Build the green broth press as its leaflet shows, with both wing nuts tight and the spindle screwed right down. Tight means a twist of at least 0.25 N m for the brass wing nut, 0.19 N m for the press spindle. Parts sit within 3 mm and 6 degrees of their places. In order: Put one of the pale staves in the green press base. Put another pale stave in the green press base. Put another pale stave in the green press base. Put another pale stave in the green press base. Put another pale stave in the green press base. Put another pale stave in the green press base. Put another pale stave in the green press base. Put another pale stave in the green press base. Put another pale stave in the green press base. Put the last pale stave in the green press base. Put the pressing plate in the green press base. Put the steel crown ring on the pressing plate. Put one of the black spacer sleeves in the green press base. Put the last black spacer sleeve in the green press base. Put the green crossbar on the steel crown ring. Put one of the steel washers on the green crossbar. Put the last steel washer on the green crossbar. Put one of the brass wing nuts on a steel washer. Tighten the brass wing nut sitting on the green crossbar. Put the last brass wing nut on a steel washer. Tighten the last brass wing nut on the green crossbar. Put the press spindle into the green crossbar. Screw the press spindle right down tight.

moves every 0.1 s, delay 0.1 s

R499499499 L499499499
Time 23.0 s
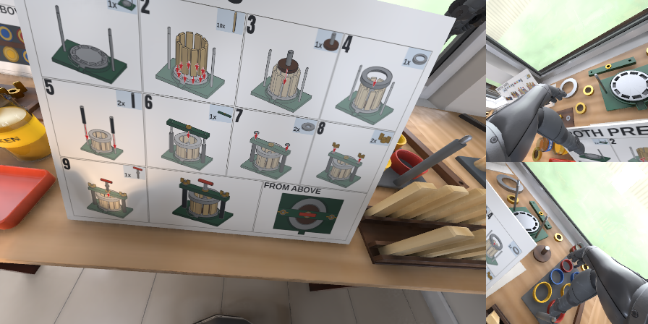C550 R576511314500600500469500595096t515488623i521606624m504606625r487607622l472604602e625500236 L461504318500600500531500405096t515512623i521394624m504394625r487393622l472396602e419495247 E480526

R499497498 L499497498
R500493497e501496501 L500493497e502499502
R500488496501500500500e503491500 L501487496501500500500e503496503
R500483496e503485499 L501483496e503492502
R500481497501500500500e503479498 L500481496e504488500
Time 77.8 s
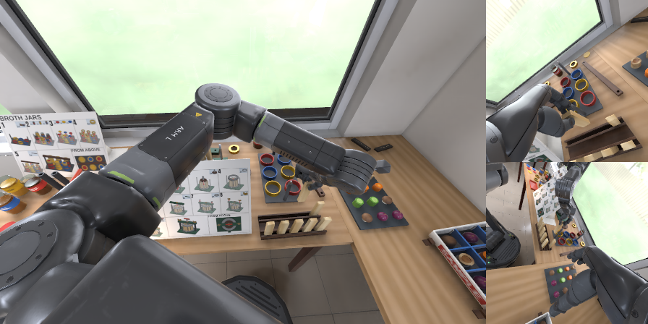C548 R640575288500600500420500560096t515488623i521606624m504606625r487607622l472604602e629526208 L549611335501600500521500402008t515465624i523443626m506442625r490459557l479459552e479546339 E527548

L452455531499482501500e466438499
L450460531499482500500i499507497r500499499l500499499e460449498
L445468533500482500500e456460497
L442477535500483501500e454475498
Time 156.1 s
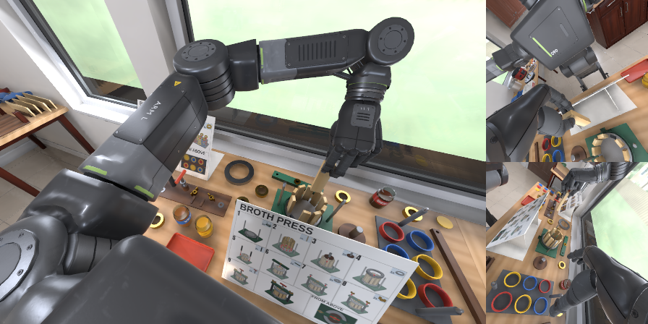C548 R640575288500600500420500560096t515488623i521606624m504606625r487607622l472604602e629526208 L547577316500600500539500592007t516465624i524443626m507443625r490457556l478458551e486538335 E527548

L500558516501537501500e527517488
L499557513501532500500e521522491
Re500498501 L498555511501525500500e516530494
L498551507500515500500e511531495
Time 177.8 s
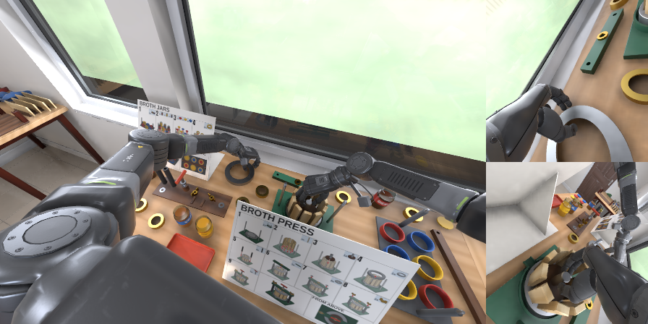C548 R560644331500600498401501511024t515527624i523566625m506565625r490543556l478542551e610565266 L508667392500600500413499451033t515476625i524429625m507429625r490460566l479461560e436582335 E527548

Rm500503500r500498507l500498505 Lt500495500i500504500m500505500
Rt500499500 Lt500495500i500504500m500505500
Rr500499505l500500502 Lt500495500i500504500m500505500
Rr500500502l501500502 Lt500495500i500504501m499500500
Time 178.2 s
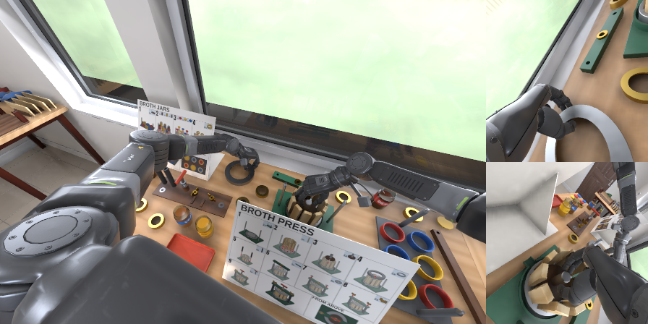C548 R560644331500600498401501511031t515524624i523569625m506569625r490540563l478539556e610565266 L508667392500600500413500451021t515470625i524434625m507434626r490460566l479461560e436582335 E527548

Rm501501500r500500502 Lt500500499i500504500
Rl501500502 Lt500498499i499501500m500503499
Rl500500502 Lt501491497i499503498m500506498r500500499l500500499
Lt501484496i499506498m500509497r500500497l500500497
Lt502480493i499509497m499510496l501500497
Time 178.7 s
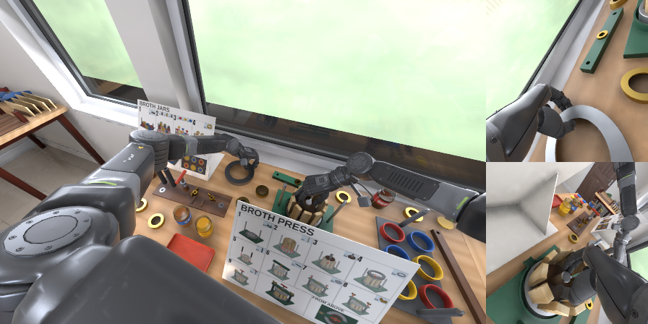C548 R560644331500600498401501511031t515523624i524569625m507570625r490540566l479539559e610565266 L508667392500600500413500451017t515468624i524436625m506436625r490460566l479461559e436582335 E527548

L501496499t502481494r500500497
R500492498 L502487498r500500497l501499497
R501482498 L504475497
R501464499 L513457490r500500497l500500498
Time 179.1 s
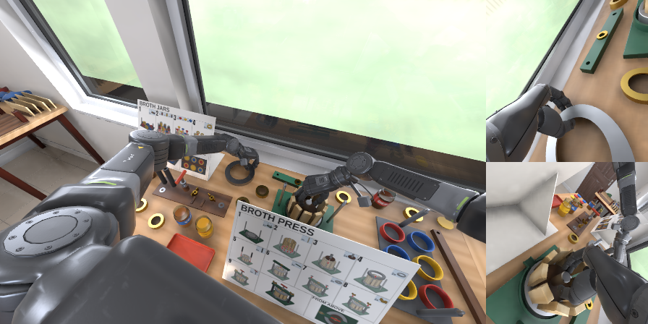C548 R560643330500600498401501511031t515523624i524569625m507570625r490540566l479539559e611564266 L509665392500600500413500451016t515467624i524436625m506436625r490460562l479460555e434580336 E527548

R503452498e508472495 L524444482500499501500r500500497l500500498e495466510
R509447494500501501500e512469490 L532437476e499463510
R520451489500504501500e517471482 L535438474499498501500t501482494r499499497l500499498e505467509
R534460483500507500500e523477471 L539440471e510474507
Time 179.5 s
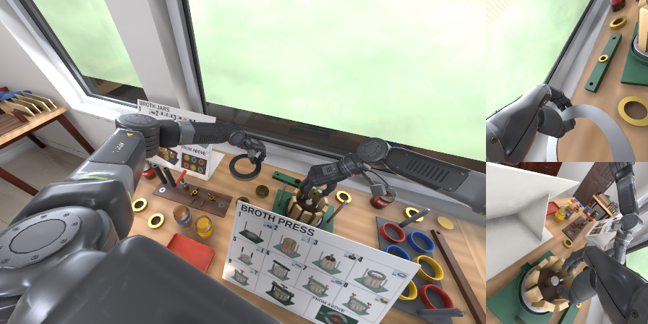C548 R562625329500600498401500512031t515523624i523569625m507570625r490540566l479539559e616552261 L518644385500600501413500451016t516467624i524437625m506436625r491460559l479460553e433567339 E527548

R547469478500510500500e526483461 L542443469e516475507
R556477473500512500500e526488455 L544449467500499501500
R561480471500513500500e525492450 L545456465m500509497r500499499l500499499
R564481470500513500500e521493450 L548465460500499500500
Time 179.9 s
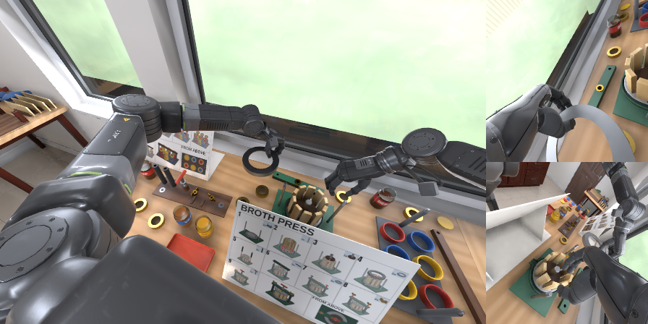C548 R581613321500600499404500526031t515523624i524569625m507570625r490540566l479539559e626546244 L534623374499600500414500449016t515467624i524437625m506436625r490459557l479459552e440558342 E527548

R564481470500513500500e517495451 L549474458499498500500
R563483471500513500500e512495455 L550489454r500498499
R563482471500514500500e509495457 L551497452
R562482471500513499500 L550505450500499501500
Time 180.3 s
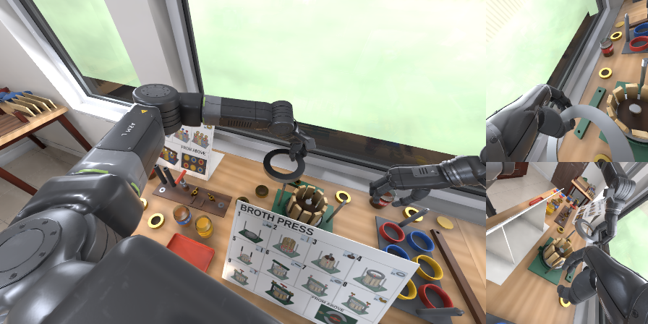C548 R606606310499600499410499543031t515523624i523569625m507570625r490540566l479539559e631544225 L553615357499600499415499447016t515467624i524437625m506436625r490457556l478458551e457556343 E527548

R562480472500513499500 L548508452
R556484474500512499500 L537520462500499500500
R548486478500511500500e501499480 L523529476
R533489484500507499500e500497487 L509529489
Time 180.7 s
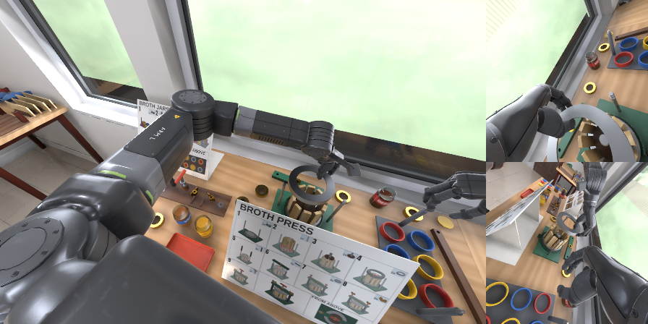C548 R629600300499600500419499559031t515523624i523569625m507570625r490540566l479539559e632545214 L570621341499600500416499446016t515467624i524437625m506437625r490457556l478458551e473561340 E527548

R519492490500504499500 L501523497
R508496495 L498513500
hold
hold
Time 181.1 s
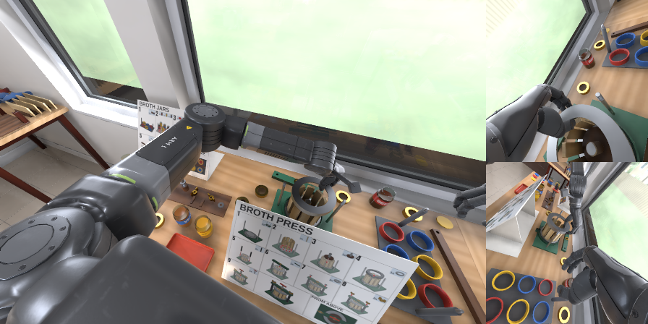C548 R638598296500600500422500563031t515523624i523569625m507570625r490540566l479539559e633544212 L572631339499600500416499446016t515467624i524437625m506437625r490457556l478458551e475566339 E527548

hold
hold
R497498500500501500500 L498498499
R496498501
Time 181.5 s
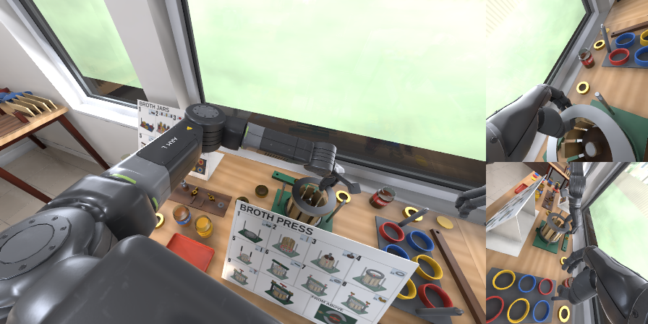C548 R638598296500600500422500563031t515523624i523569625m507570625r490540566l479539559e632544212 L572631339499600500416499446016t515467624i524437625m506437625r490457556l478458551e475566339 E527548

hold
hold
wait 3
L498500500500500501500
L498502500499500502500
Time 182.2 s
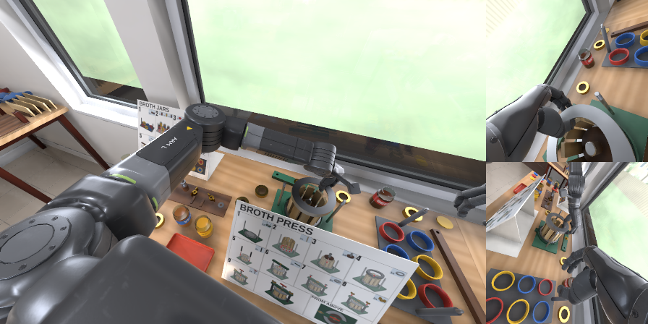C548 R637598296500600500423500563031t515523624i523569625m507570625r490540566l479539559e632544212 L572631339499600500416499446016t515467624i524437625m506437625r490457556l478458551e475566339 E527548

L498504500
L499504500500500502500
L498504500500500502500
L498504500
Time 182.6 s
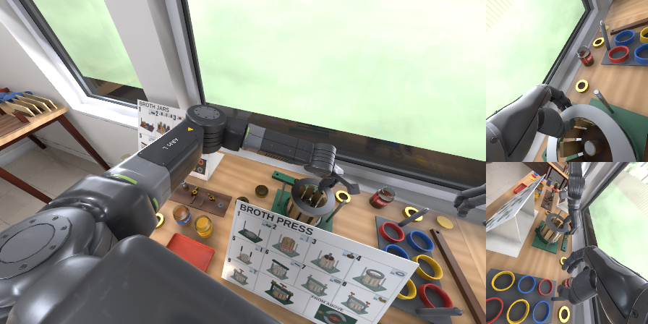C548 R637598296500600500423500563031t515523624i523569625m507570625r490540566l479539559e632544212 L572633339497600500416497446016t515467624i524437625m506437625r490457556l478458551e476567338 E527548

L498504499
L499504499
L499504499
L499504499
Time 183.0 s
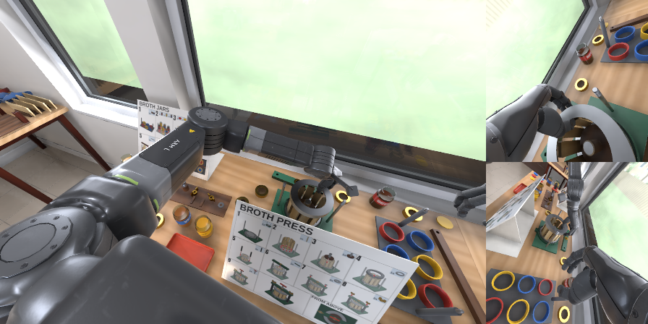C548 R637598296500600500423500563031t515523624i523569625m507570625r490540566l479539559e632544212 L572635340496600499416497446016t515467624i524437625m506437625r490457556l478458551e476568338 E527548

L499504499e503500499
L499504500e503500499
L499504500e502501499
L498504500e501503499
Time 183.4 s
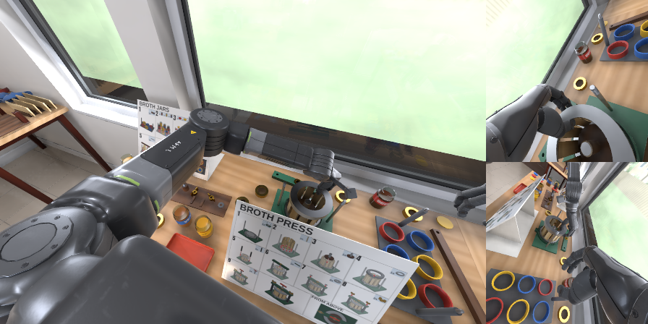C548 R637598296500600500423500563031t515523624i523569625m507570625r490540566l479539559e632544212 L572637340496600499416497446016t515467624i524437625m506437625r490457556l478458551e476569338 E527548

L498503499e501502499
L498501499e502502499
Le502501499
hold
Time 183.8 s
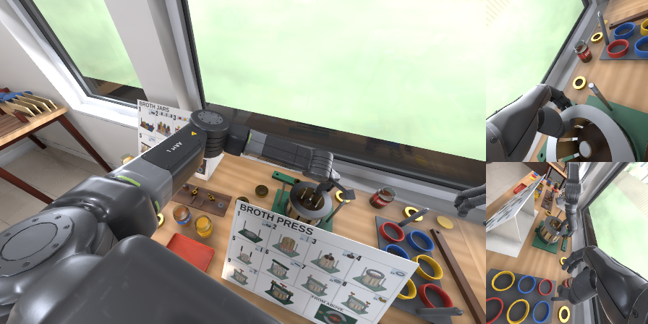C548 R637598296500600500423500563031t515523624i523569625m507570625r490540566l479539559e632544212 L572639339497600499416497446016t515467624i524437625m506437625r490457556l478458551e476569338 E527548

L499500500
L499500500
hold
L499498500
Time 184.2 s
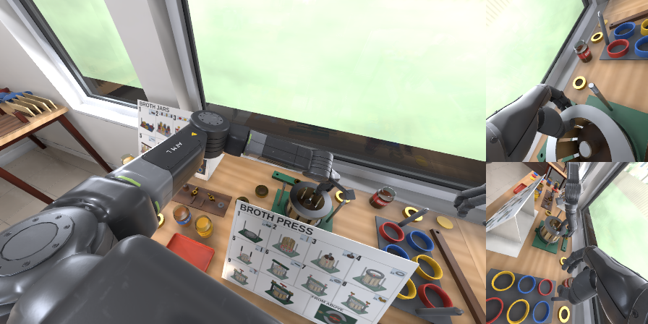C548 R637598297500600500423500563031t515523624i523569625m507570625r490540566l479539559e633544212 L572639340496600499416497446016t515467624i524437625m506437625r490457556l478458551e477570338 E527548

hold
hold
hold
hold
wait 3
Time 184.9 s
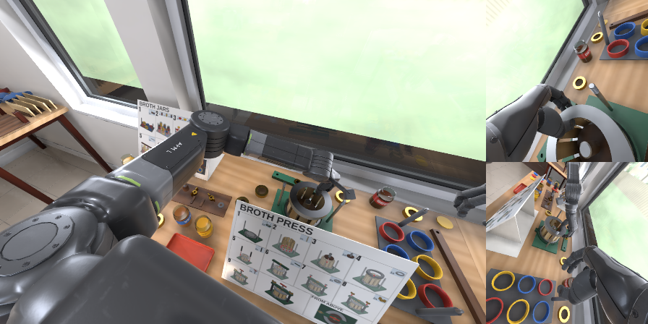C548 R637598297500600500423500563031t515523624i523569625m507570625r490540566l479539559e632544212 L572639340496600499416497446016t515467624i524437625m506437625r490457556l478458551e477570338 E527548

hold
Lt500490497i499505499m500505498
Lt500499500i500501500m500501500
Lt500501500i500499500m500499500
Lt500501500i500498500m500498500
Lt500501500i500497500m500498500
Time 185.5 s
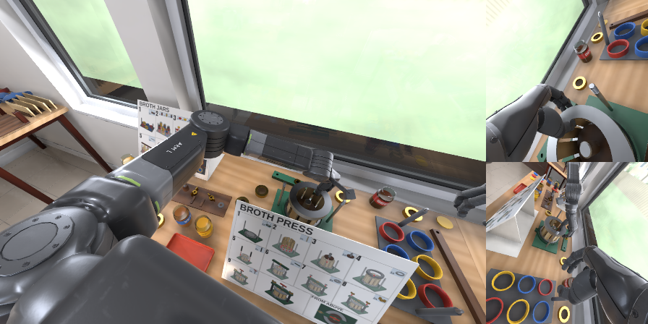C548 R637598297500600500423500563031t515523624i523569625m507570625r490540566l479539559e633544212 L572639340496600499416496446020t515470625i524435625m506435625r490457556l478458551e477569338 E527548

Lt500502500i500497500m500497500
Lt500508500i500493500m500494500r500501502l500501501
Li500495500r500502506l500502505
Lr500501504l500501504
Lr500503504l501502504
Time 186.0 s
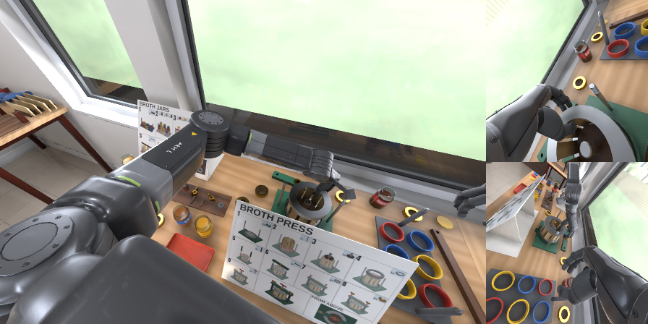C548 R637598297500600500423500563031t515523624i523569625m507570625r490540566l479539559e632544212 L572639340496600499416496446033t515477625i524429625m506429626r490458560l478460554e477569338 E527548

Lr500502504l501501504
Ll501500504
L498496499
L498490499r500500502
